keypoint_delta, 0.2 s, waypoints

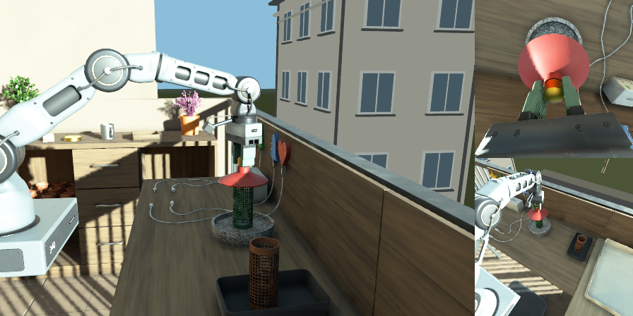R 18 238 1057, 0 100 0, -55 0 84, 28. Camera 456, 0 22 98, 100 -1 0

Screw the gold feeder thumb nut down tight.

R500499499506500490494500510
